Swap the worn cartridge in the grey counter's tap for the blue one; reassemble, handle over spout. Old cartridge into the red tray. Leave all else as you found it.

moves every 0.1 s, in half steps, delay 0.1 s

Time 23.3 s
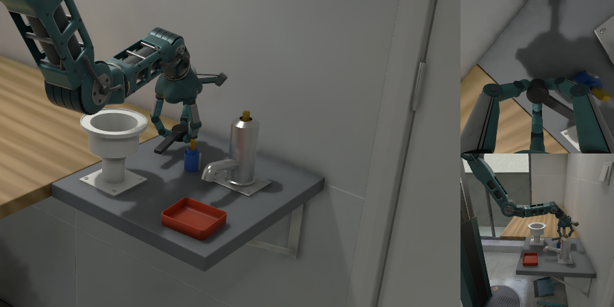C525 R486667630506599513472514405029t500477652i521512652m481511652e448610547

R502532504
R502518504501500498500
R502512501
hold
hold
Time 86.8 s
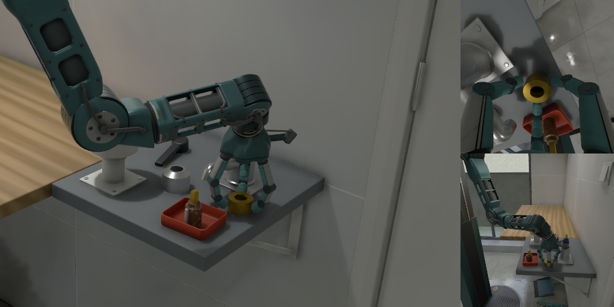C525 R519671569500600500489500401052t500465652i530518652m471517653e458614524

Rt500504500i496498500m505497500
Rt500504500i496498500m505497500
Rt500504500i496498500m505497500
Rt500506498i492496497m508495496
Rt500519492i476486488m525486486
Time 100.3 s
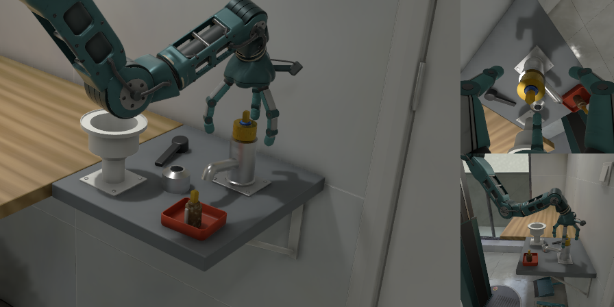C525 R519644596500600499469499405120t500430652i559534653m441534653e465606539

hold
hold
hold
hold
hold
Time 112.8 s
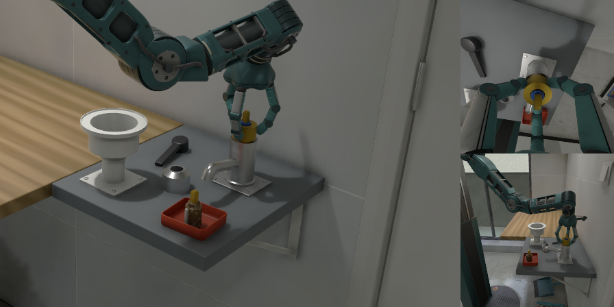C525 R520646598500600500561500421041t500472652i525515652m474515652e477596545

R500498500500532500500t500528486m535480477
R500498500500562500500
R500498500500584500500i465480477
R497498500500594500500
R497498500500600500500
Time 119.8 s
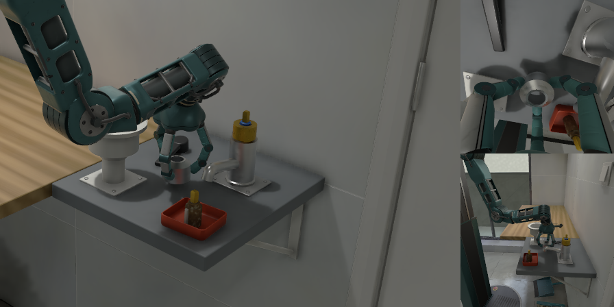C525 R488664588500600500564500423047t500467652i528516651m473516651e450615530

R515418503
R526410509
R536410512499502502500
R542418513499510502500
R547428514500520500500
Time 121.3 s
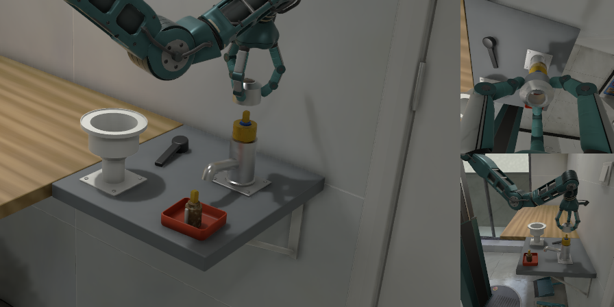C525 R519626598500600500562500422047t500467652i528516651m473516651e480592548

R502510501i462477475m538476474
Ri462477474m538476474
Ri462477475m538476475
Ri462477475m538476475
R498502499i462477475m538476475
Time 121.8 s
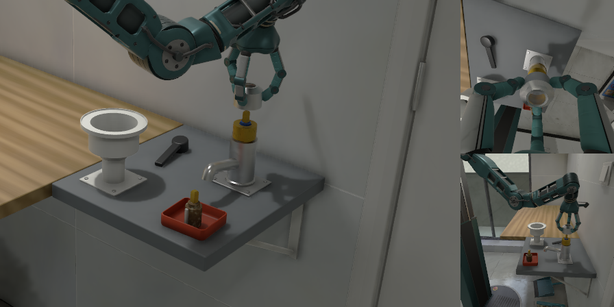C525 R520628598500600500564500423047t500468651i528516651m472516651e481592548

R498514499i462477475m538476474
R498526499i462477475m538476474
R498538499i462477475m538476475
R498544499i462477475m538476475
R500548500i462477475m538476475
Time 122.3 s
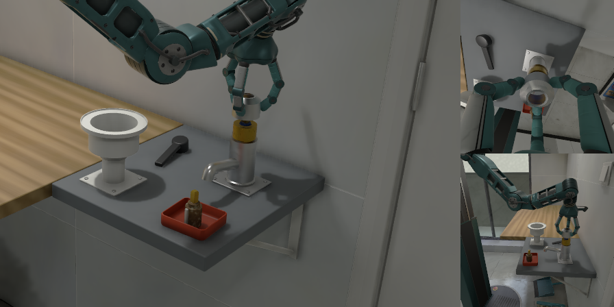C525 R519635598499600500564500423047t500468651i528516651m472516651e479593547

R500546500i462477475m538476475
R500538497i462477475m538476475
R500528500i462477475m538476475
R500520500i462477475m538476475
R500512500i462477475m538476475
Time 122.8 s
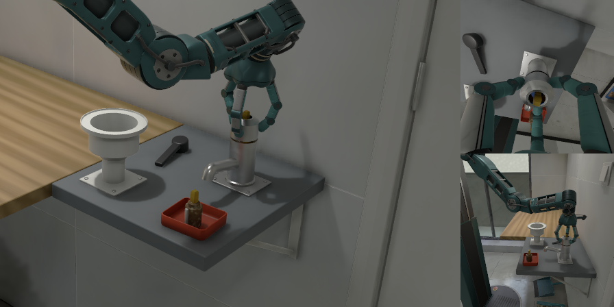C525 R519645598500600500564500423047t500468651i528516651m472516651e478595546

Ri462476475m538476475
Ri462476475m538476474
Ri462476475m538476474
Ri462476475m538476475
Rt500525489i470481483m530480483
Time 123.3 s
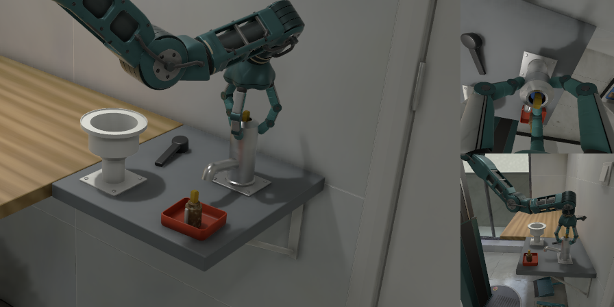C525 R519646598500600500564500423047t500468651i528516651m472516651e478595546

R500500500t500509497i489493496m511493496
R500498500t500499500i500500501m500500501
Rt500499500i501500500m499500500
Rt500499500i501501500m499501500
Rt500499500i501501500m499501500
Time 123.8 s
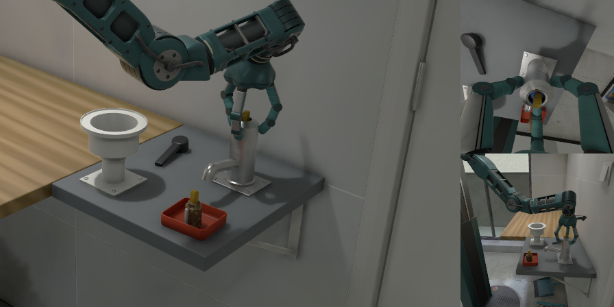C525 R520646598500600500564500423052t500465652i530517652m470517652e478595546

R500498500t500495500i505503500m495503500
R500490500501504498500t500492500i507504500m493504500
R500480500501510498500t500494501i505503500
R498468499503518500500
R498456499504526498500
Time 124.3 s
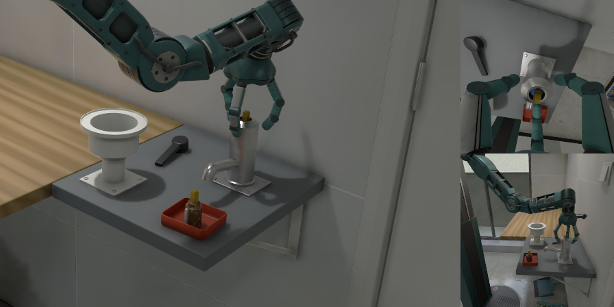C525 R520643598500600501560500420067t500457652i536521652m464521652e477596545

R500446500504530498500
R495442504506532499500
R477450518506532499500
R455464534504530501500
R436482550504530501500
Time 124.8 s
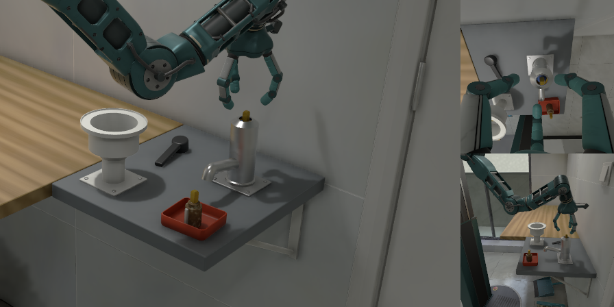C525 R516629600503600505534504406068t500457652i536521652m463521652e474599544

R422502559506530499500
R420522563506530499500
R425536562506530499500
R433550558506532502500
R441562554506532502500
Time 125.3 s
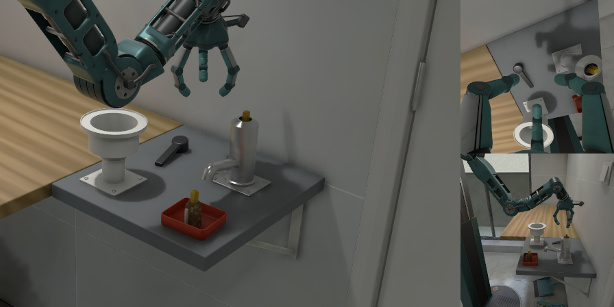C525 R496633616505599509506509401068t500457652i536521652m463521652e459606547

R452574549507530500500
R464584543507530500500
R478590533507528500500
R489588525507526500500
R497568515506520502500
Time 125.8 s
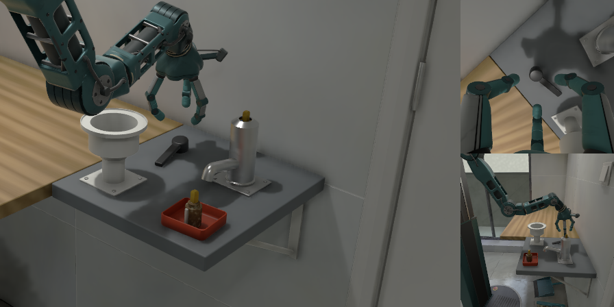C525 R486655628506599513478514403068t500457652i536521652m463521652e448610546

R501544508504514501500
R503522502
hold
hold
hold
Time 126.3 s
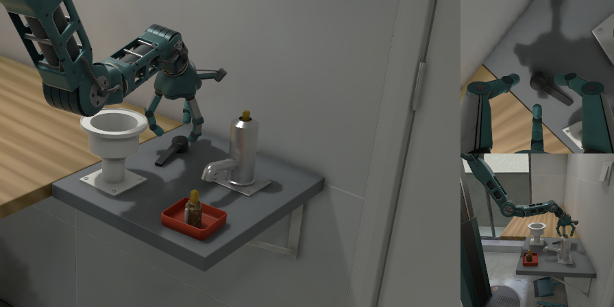C525 R486663630507599515470516406068t500457652i537521652m463521652e447610546

hold
hold
hold
hold
hold
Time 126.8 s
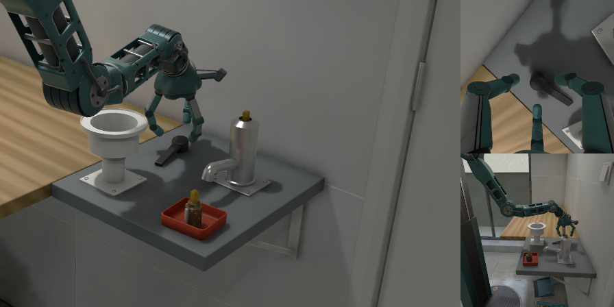C525 R486663630507599515470516406068t500457652i537521652m463521652e447610546

R501508498502502501500t500505500i496498500m504498500
R501518498
R502530501499502502500t500505500i496498500m504498500
R502538504500502500500t500505500i496498500m504498500
R502532504t500505500i496498500m504498500
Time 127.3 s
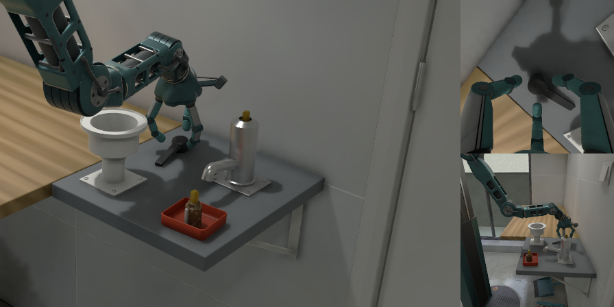C525 R486668630507599515468516407059t500463653i533519652m467519652e447610546

R502522504t500505500i496498500m504498500
Rt500505500i496498500m504498500
R500502500t500505500i496498500m504498500
Rt500505500i496498500m504498500
Rt500505500i496498500m504498500
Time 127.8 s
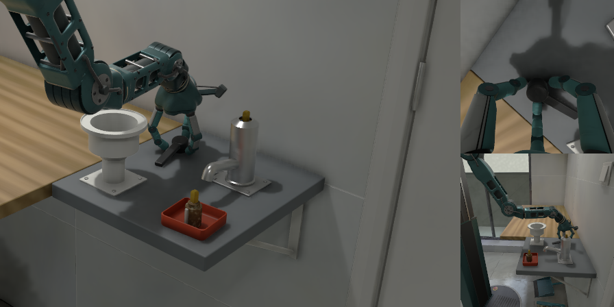C525 R486672630507599515468517407044t500471653i527516652m473516652e447610547

Rt500505500i496498500m504498500
Rt500505500i496498500m504498500
Rt500505500i496498500m504498500
Rt500501500i499499500m504498500
Rt500502499m501500500
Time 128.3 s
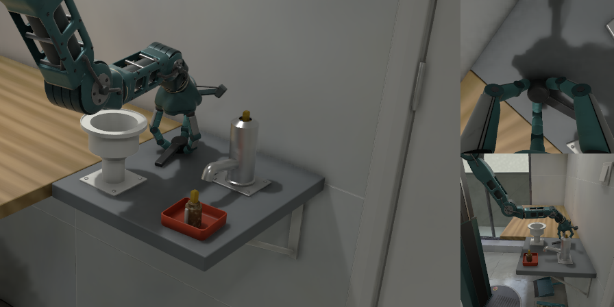C525 R486672631507599515468517407033t500477653i523513653m477513652e447610547

Rt500515493i483490492m516491492
Rt500526486i469482480m530483481
hold
hold
R500498500t500523488i471483482
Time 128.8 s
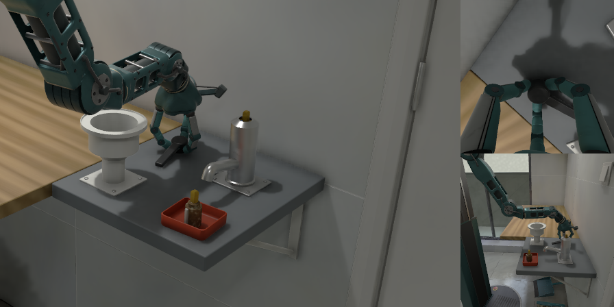C525 R486672630507599515468517407029t500479652i521512652m479512651e447610547

R500488497
R501478496
R500464493499500502500
R501452491495500504500
R509438481493500502500
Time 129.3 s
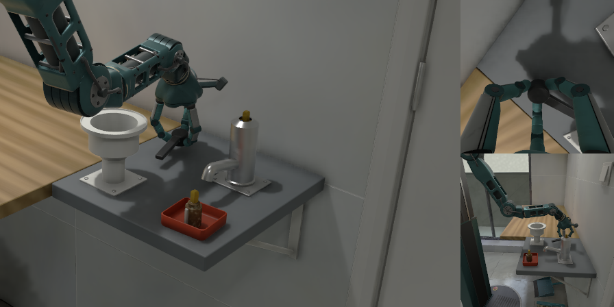C525 R486666629506599515468516407029t500479652i521512652m479512651e447610546

R519426474493502502500
R529422464495506504500t500525487i469482480m530483481
R540424460495510504500t500528484i466480476m533481477
R546430454495510504500t500530482i463478472m536479473
R553434452495510504500t500532481i461478470m538479471
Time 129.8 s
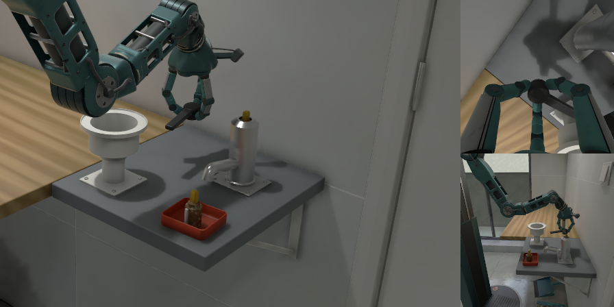C525 R494646620504599509463510408029t500479652i521512652m479512651e450610545

R557442450493512502500
R559450449492512504500
R565454448492510504500t500529483i464479473m535480474
R567458445493508502500t500524487i470482480m529483481
R562470449496508502500t500523488i471483482m528484483
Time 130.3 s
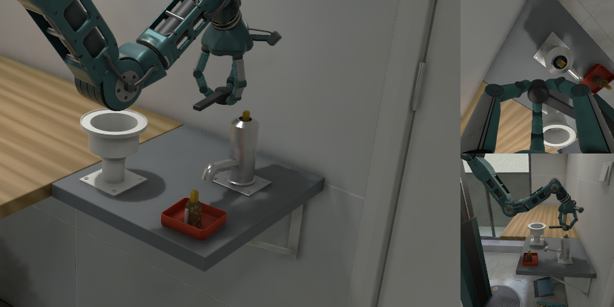C525 R510632606502600504454504412029t500479651i521512651m479512651e460606545

R553484457496508502500
R533500472494506501500t500523488
R515510489494504501500
R504512498
hold
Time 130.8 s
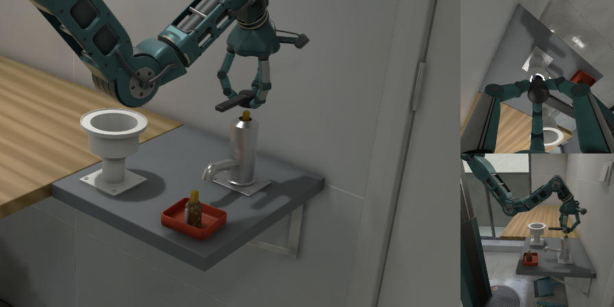C525 R520630598500600500449500414029t500479652i521512652m479512651e467603544

hold
hold
R502506501
R500516503499500502500
R500522503
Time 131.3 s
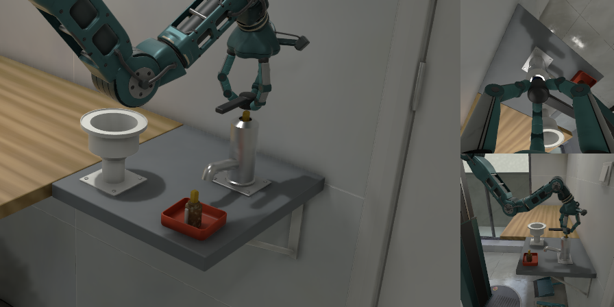C525 R520631598500600499449499414029t500479652i521512652m479512651e467603544

R500524503
R500522500
R498518499
R500510500
Rt500524487i469482479m530483480
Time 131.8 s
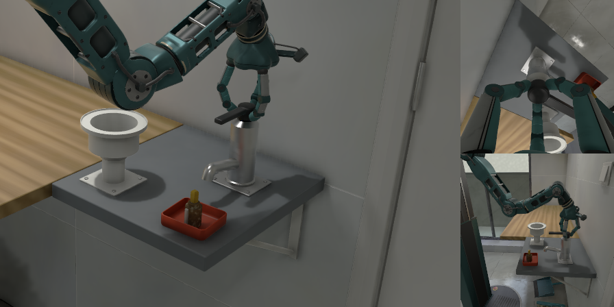C525 R520637598499600499449499414029t500479652i521512652m479512651e466604543

Rt500527485i466480476m533482477
Rt500530482i463478471m537480472
R500506500t500531481i462478470m538479471
R500512500
R500520500
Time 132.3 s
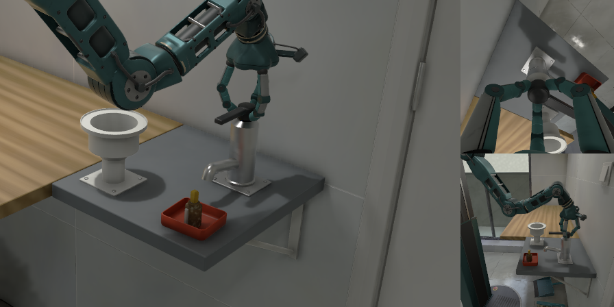C525 R520637598500600499449499414028t500480651i521512651m479512651e466604543

R500528500
R500536500
R500538500
R500538500
hold
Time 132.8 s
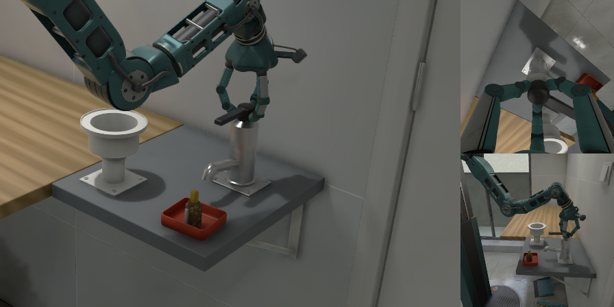C525 R520637598501600501449501414028t500480651i521512651m479512651e466605543

hold
R500528500
R500518500
R500508500
R500500500
